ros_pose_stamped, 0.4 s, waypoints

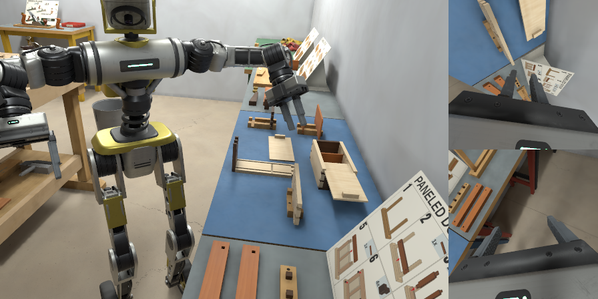R 452 -329 256, 64 0 -77, 0 -100 0, 96. L 451 334 255, 64 0 -77, 72 34 60, 28. Base. Camera 1095 -275 611, -77 45 -46, 49 87 4
right_pose: {position: {x: 0.4519, y: -0.3292, z: 0.2558}, orientation: {x: -0.940, y: 0.000, z: -0.341, w: 0.001}}
right_gripper: {position: 0.0956}
left_pose: {position: {x: 0.4511, y: 0.3336, z: 0.2546}, orientation: {x: 0.538, y: 0.771, z: 0.195, w: 0.279}}
left_gripper: {position: 0.0284}
base: {forward: 0.0000, left: 0.0000, turn_left: 0.000}

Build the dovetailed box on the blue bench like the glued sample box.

right_pose: {position: {x: 0.4520, y: -0.3294, z: 0.2556}, orientation: {x: -0.940, y: 0.000, z: -0.341, w: 0.001}}
left_pose: {position: {x: 0.4514, y: 0.3331, z: 0.2544}, orientation: {x: 0.538, y: 0.771, z: 0.195, w: 0.279}}
base: {forward: -0.0001, left: 0.0000, turn_left: 0.223}
